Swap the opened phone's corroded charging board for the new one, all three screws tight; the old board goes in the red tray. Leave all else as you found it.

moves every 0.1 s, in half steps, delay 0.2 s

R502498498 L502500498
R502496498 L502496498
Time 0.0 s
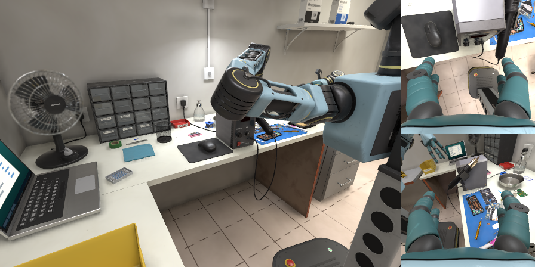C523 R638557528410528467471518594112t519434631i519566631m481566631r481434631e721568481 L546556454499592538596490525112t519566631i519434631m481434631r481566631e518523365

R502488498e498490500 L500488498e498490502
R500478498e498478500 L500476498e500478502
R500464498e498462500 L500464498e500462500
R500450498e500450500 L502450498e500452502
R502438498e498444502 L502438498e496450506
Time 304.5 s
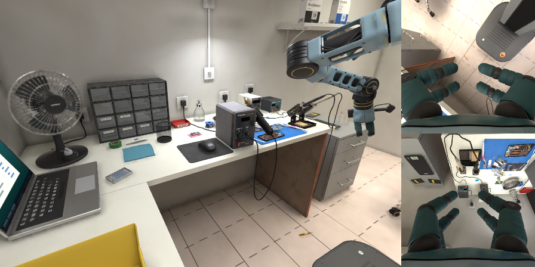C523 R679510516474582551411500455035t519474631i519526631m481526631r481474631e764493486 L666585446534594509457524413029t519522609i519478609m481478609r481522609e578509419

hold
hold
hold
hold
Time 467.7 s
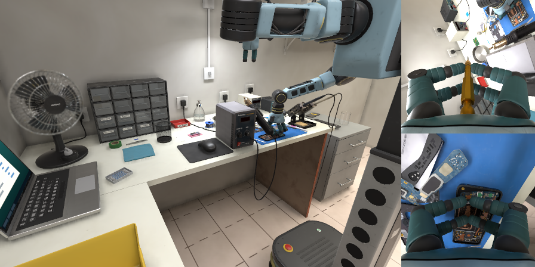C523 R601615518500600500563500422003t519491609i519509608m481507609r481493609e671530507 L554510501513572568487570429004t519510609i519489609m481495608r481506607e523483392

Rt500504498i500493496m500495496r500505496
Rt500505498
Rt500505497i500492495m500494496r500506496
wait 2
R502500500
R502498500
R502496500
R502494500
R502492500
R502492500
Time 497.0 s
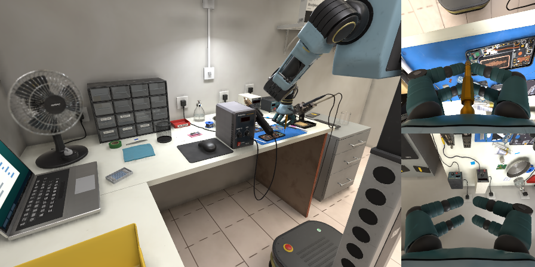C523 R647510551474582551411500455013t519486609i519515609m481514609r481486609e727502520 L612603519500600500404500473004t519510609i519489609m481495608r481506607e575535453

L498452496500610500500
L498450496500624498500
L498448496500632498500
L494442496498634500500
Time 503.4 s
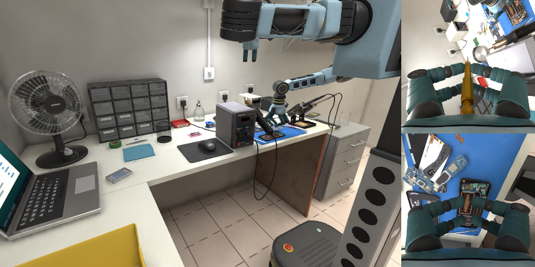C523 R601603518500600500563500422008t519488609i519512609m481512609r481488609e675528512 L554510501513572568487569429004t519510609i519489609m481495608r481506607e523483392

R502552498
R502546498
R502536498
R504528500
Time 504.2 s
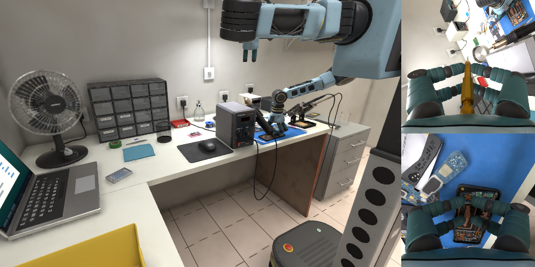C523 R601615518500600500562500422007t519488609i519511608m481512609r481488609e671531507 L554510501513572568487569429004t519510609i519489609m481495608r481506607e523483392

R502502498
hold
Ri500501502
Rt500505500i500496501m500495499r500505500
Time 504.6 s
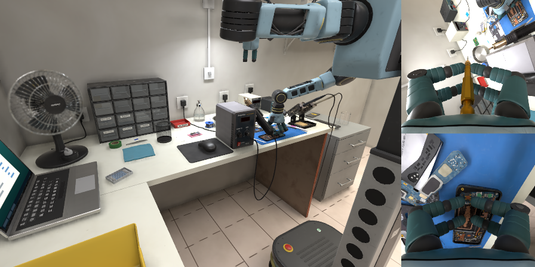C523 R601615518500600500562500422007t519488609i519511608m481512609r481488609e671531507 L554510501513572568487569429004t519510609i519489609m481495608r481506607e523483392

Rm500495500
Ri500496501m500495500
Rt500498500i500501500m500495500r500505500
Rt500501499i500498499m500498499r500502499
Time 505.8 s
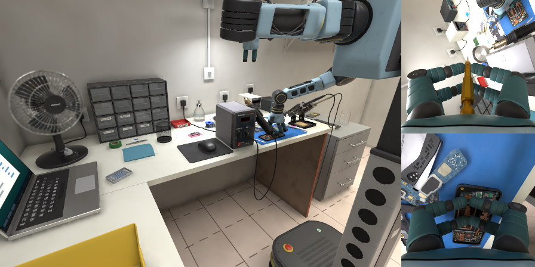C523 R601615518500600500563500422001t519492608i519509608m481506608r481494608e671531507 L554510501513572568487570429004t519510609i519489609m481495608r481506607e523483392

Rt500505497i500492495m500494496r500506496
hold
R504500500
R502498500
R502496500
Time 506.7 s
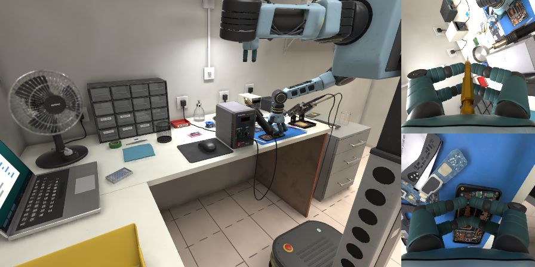C523 R601615518500600500563500422000t519492609i519509609m481506608r481494608e671531507 L554510501513572568487569429004t519510609i519489609m481495608r481506607e523483392

hold
R502494500
Rt500506496i500491493m500494495r500506495
hold
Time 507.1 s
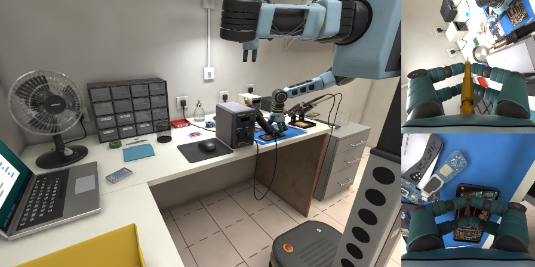C523 R601614518500600500562500422000t519492609i519509609m481506608r481494608e672530508 L554510501513572568487570429004t519510609i519489609m481495608r481506607e523483392

hold
hold
R502496498
R502494498
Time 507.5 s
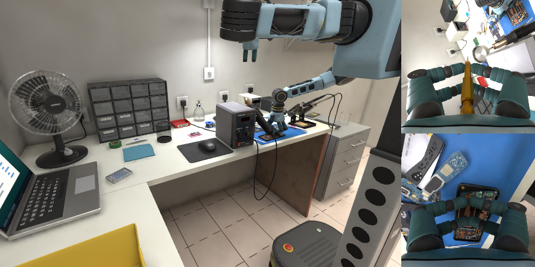C523 R601613518500600500562500422000t519492608i519509609m481506607r481495607e672530508 L554510501513572568487569429004t519510609i519489609m481495608r481506607e523483392

R502492498
R502492500
hold
hold
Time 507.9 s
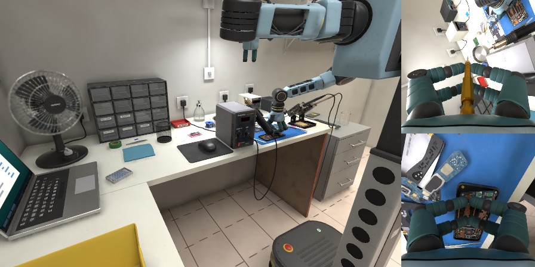C523 R601613518500600500563500422000t519492608i519509609m481506607r481495607e672530508 L554510501513572568487569429004t519510609i519489609m481495608r481506607e523483392

hold
hold
R504494500
R504488498
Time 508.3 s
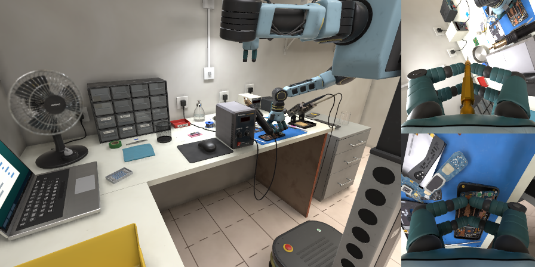C523 R601612518500600500563500422000t519492608i519509609m481506607r481495607e672530508 L554510501513572568487569429004t519510609i519489609m481495608r481506607e523483392

R504482498
R502480498
hold
hold
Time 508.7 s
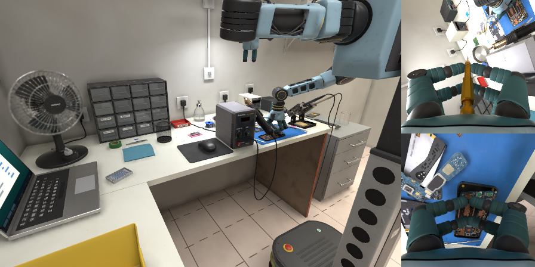C523 R601611518500600500562500422000t519492608i519509609m481506607r481495607e673530509 L554510501513572568487570429004t519510609i519489609m481495608r481506607e523483392

R502496500
hold
hold
hold
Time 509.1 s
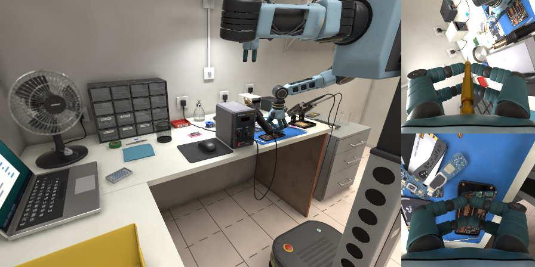C523 R601609518500600500562500422000t519492608i519509609m481506607r481495607e673529509 L554510501513572568487569429004t519510609i519489609m481495608r481506607e523483392

hold
hold
hold
hold
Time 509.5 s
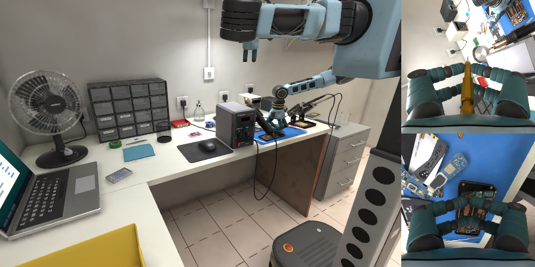C523 R601609518500600500562500422000t519492608i519509609m481506607r481495607e673529509 L554510501513572568487569429004t519510609i519489609m481495608r481506607e523483392

hold
R504488500500510500500 Lt500495497i500509494
R508478499500522500500t500504497m500495496r500505496
R516478501500544500500t500504498i500492494m500495497r500504497
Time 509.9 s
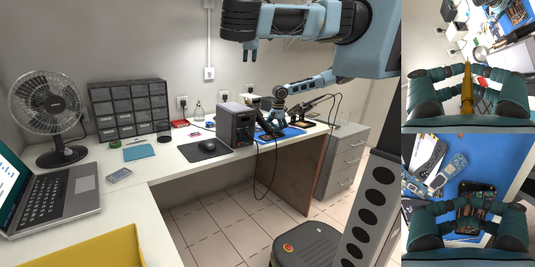C523 R601609518500600500562500422000t519492608i519509609m481506607r481495607e673529509 L554510501513572568487569429004t519510609i519489609m481495608r481506607e523483392

R522484501500562500500i500493494m500496497
R526494500498576500500m500496498r500504498
R528498500498584500500t500503498i500493495r500503498
R528500500498586500500i500494495m500497498
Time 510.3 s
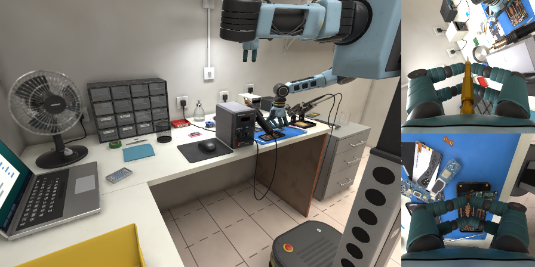C523 R603606518500600500542500409000t519492609i519509609m481506608r481494607e677530510 L554510501513572568487570429004t519510609i519489609m481495608r481506607e523483392

R528500500498586498500
R528498502498586498500i500494496
R528498502498586500500
R530500502498586500500
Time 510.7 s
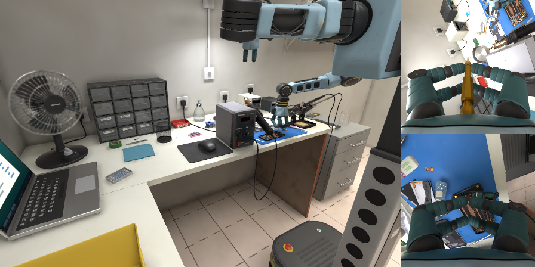C523 R607606518500600499496499400000t519492609i519508609m481506608r481494608e682533509 L554510501513572568487570429004t519510609i519489609m481495608r481506607e523483392

R528500502498582500500r500503498
R520500499498560500500i500495496
R514500499500534500500
hold
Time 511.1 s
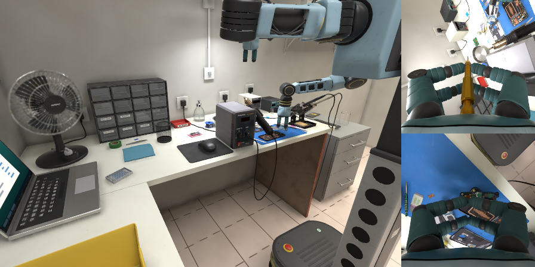C523 R611606519499600498452497412000t519492609i519508609m481506608r481494608e686536507 L554510501513572568487570429004t519510609i519489609m481495608r481506607e523483392

hold
R502498500
hold
R506498500500514500500
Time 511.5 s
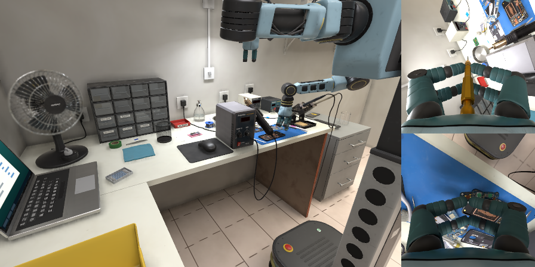C523 R612606519499600498444498417000t519492609i519508609m481506608r481494608e687536506 L554510501513572568487569429004t519510609i519489609m481495608r481506607e523483392

R514500499500538500500
R522500501500564502500
R526500500498578502500e527512488
R528498502498584502500
R528500500498586502500
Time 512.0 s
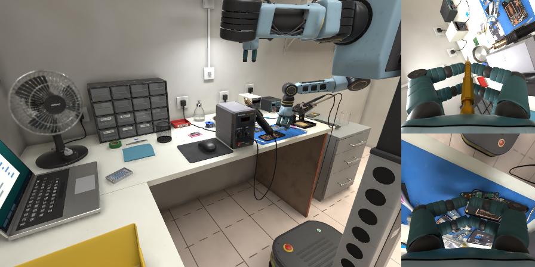C523 R613606519498600498432497427000t519492609i519508609m481506608r481494608e689537505 L554510501513572568487569429004t519510609i519489609m481495608r481506607e523483392

R528500500500586502500
R530500500500586502500
R530500500500586502500
R528498500500586502500
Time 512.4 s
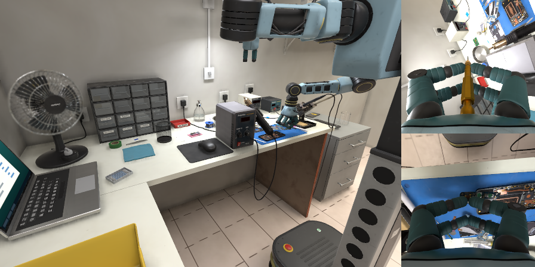C523 R618606519496600499404496472000t519492609i519508609m481506608r481494608e695540502 L554510501513572568487569429004t519510609i519489609m481495608r481506607e523483392

R528500500500586502500
R528500502502586500500
R528500502502586500500
R528500500502586500500
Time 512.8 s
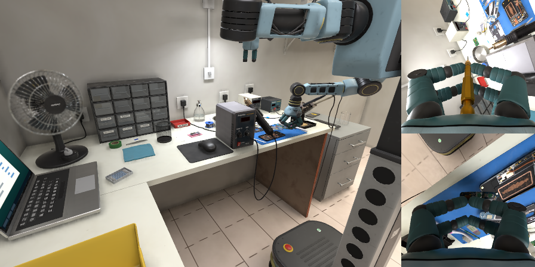C523 R622606519495600501402495518000t519492609i519508609m481506608r481494608e699543497 L554510501513572568487569429004t519510609i519489609m481495608r481506607e523483392

R528500500502586502500
R528500500502586502500
R528504500502582502500
R526512500502576502500
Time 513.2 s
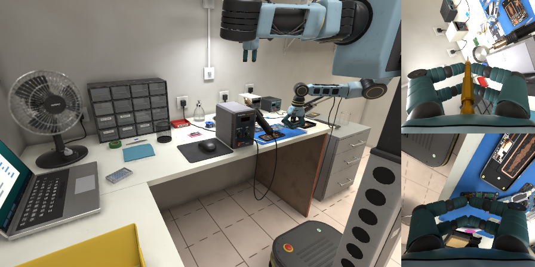C523 R626606520495600504421494561000t519492609i519508609m481506608r481494608e701546492 L554510501513572568487569429004t519510609i519489609m481495608r481506607e523483392

R520520499502558500500
R512526499500536500500
R506528500
R504530500t500504497i500495497
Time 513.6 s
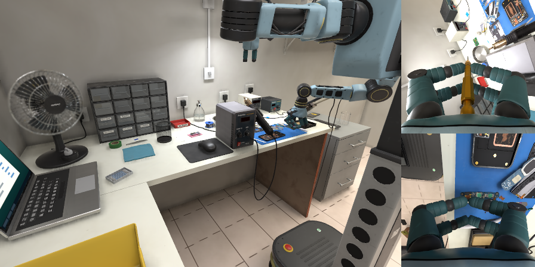C523 R630608520497600506451493587000t519492609i519508609m481506608r481494608e702548487 L554510501513572568487569429004t519510609i519489609m481495608r481506607e523483392

R502524498
R502516498
hold
hold
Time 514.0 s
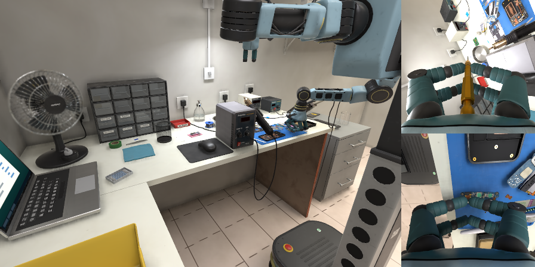C523 R630612520497600506455494589000t519492609i519509609m481506608r481494608e701548486 L554510501513572568487569429004t519510609i519489609m481495608r481506607e523483392

hold
hold
R502502500
R502506500
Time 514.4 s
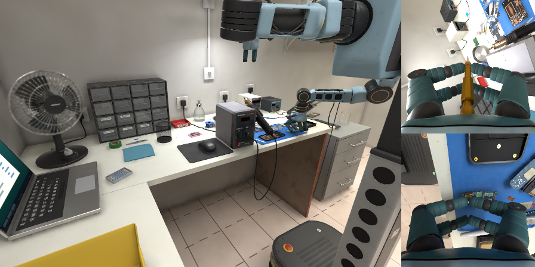C523 R630613520497600506455494589000t519492609i519509609m481506608r481494608e701548486 L554510501513572568487569429004t519510609i519489609m481495608r481506607e523483392

R502508498
R502510498
R502508498
R502506500
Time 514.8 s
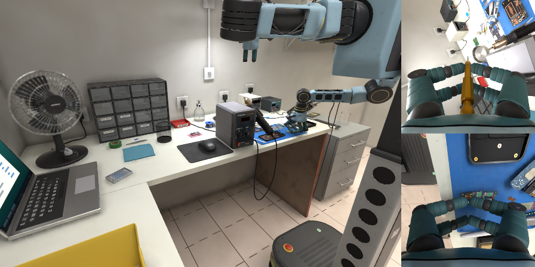C523 R630614520497600506454494589000t519492609i519509609m481506608r481494608e701548486 L554510501513572568487569429004t519510609i519489609m481495608r481506607e523483392

hold
hold
hold
hold
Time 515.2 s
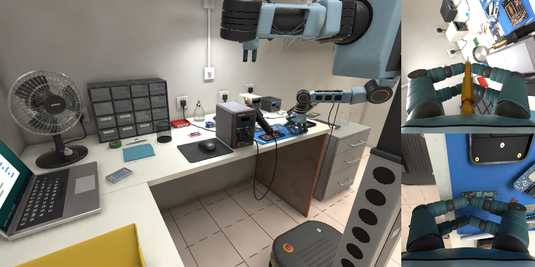C523 R630615520497600506454494589000t519492609i519509609m481506608r481494608e701548486 L554510501513572568487569429004t519510609i519489609m481495608r481506607e523483392

hold
R502502498
hold
hold
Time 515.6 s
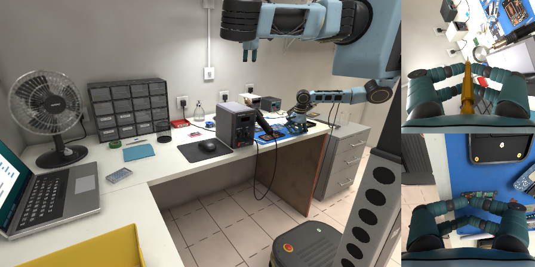C523 R630615520497600506454494589000t519492609i519509609m481506608r481494608e701548486 L554510501513572568487569429004t519510609i519489609m481495608r481506607e523483392

R502502500
hold
hold
hold
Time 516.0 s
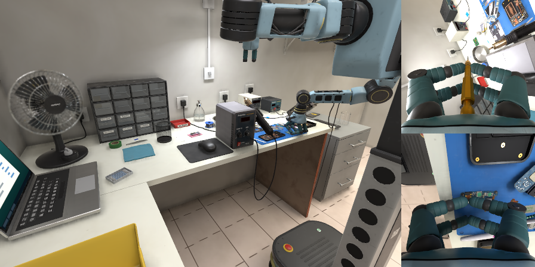C523 R630616520497600506454494589000t519492609i519509609m481506608r481494608e701548485 L554510501513572568487569429004t519510609i519489609m481495608r481506607e523483392

R504502500
hold
hold
hold
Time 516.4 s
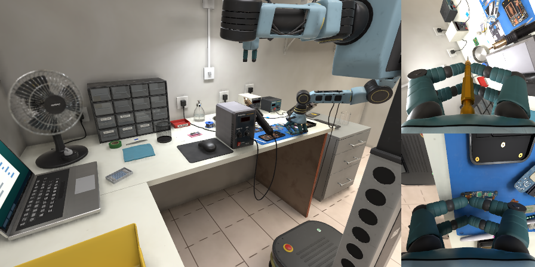C523 R630616520497600506454493589000t519492609i519509609m481506608r481494608e701548486 L554510501513572568487570429004t519510609i519489609m481495608r481506607e523483392

hold
hold
hold
Rt500503499m500497498
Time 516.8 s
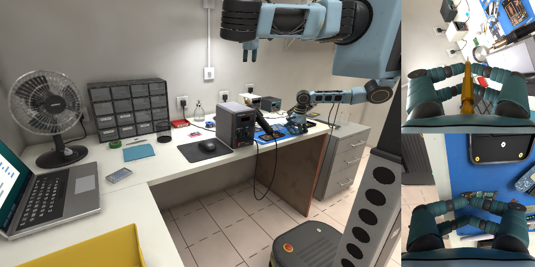C523 R630616520497600506454493589000t519492609i519509609m481506608r481494608e701548485 L554510501513572568487570429004t519510609i519489609m481495608r481506607e523483392

Rt500501499i500498498m500499499r500501499
Rt500499500i500501500m500501500r500499500
Rt500497500i500503500m500503500r500497500
Rt500495500i500505500m500505500r500495500
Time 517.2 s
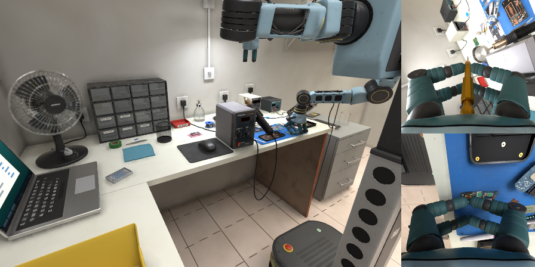C523 R630616520497600506454494589000t519492609i519509609m481506608r481494608e701548485 L554510501513572568487570429004t519510609i519489609m481495608r481506607e523483392

Rt500494500i500507500m500506500r500494500
hold
Rt500496501i500505501m500504501r500496501
Ri500504501
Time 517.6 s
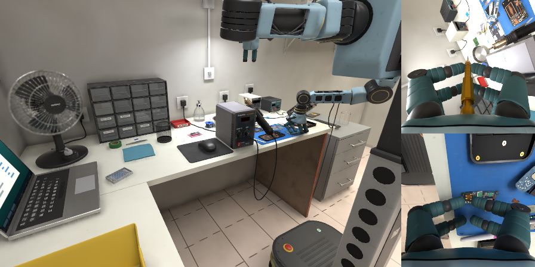C523 R630616520497600506454494589010t519487608i519513608m481511608r481489608e701548485 L554510501513572568487569429004t519510609i519489609m481495608r481506607e523483392

hold
hold
Rt500501500i500502502
hold
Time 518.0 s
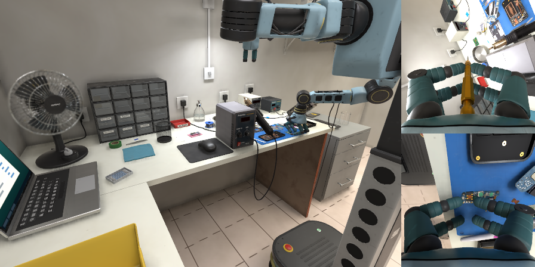C523 R630616520497600506454494589015t519485609i519516608m481514609r481486609e701548485 L554510501513572568487569429004t519510609i519489609m481495608r481506607e523483392

Ri500501502
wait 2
R502498498i500501502
R502494498
R502488498
R500482500i500500501
R500468500496500498500i500498500
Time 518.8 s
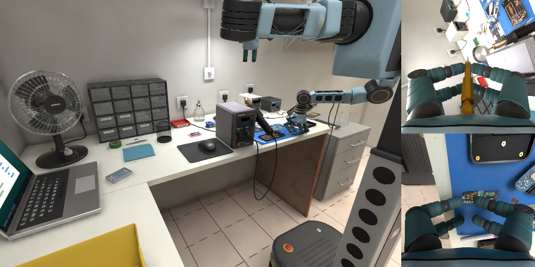C523 R630616520497600506454494589015t519486609i519516610m481514609r481486609e701548485 L554510501513572568487569429004t519510609i519489609m481495608r481506607e523483392

R502454500494500496500i500498499
R502442500492500495500i500498499
R502440500492500495500
R502456500
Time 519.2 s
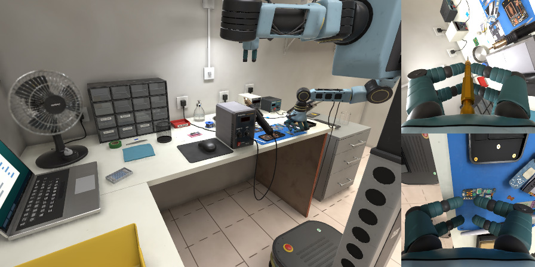C523 R630612520498600504454495589014t519486609i519515610m481514609r481486609e701548486 L554510501513572568487570429004t519510609i519489609m481495608r481506607e523483392

R502474498
R502490498
R502496498498500500500
hold
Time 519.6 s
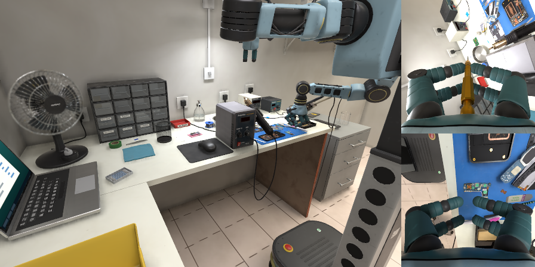C523 R630604519500600501454499589013t519486609i519515609m481514609r481486609e700547488 L554510501513572568487569429004t519510609i519489609m481495608r481506607e523483392

hold
R502500500
R502476500500506502500
R502432500501514508500
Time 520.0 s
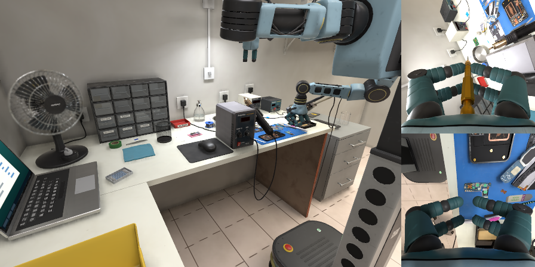C523 R630604519500600500454500589013t519486609i519515609m481514609r481486609e700547488 L554510501513572568487569429004t519510609i519489609m481495608r481506607e523483392

R502390502501524514500
R502366506503530520500e518496503
R501360518504538526500
R498362534504548530500
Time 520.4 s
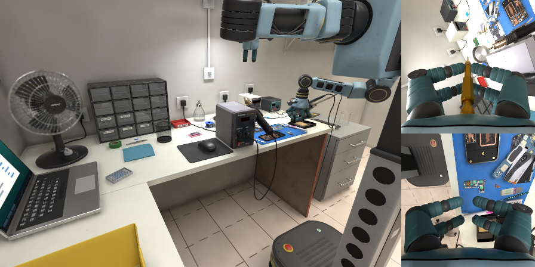C523 R630593520495600501462498592013t519486609i519514609m481514609r481486609e702547488 L554510501513572568487570429004t519510609i519489609m481495608r481506607e523483392

R493368553504556536500
R490374567505564540500
R489378577505570544500
R487380581505572546500
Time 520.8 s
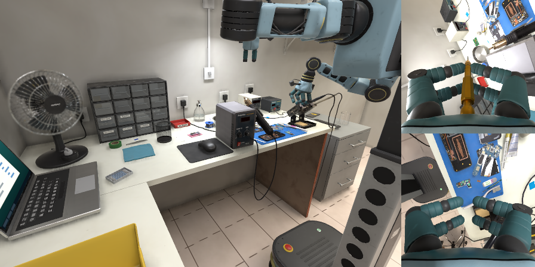C523 R629569527477597508492490599013t519486609i519514609m481514609r481486609e702547488 L554510501513572568487569429004t519510609i519489609m481495608r481506607e523483392

R487382583507572546500
R485382583507572546500
R485382583507572546500
R485382583507574548500
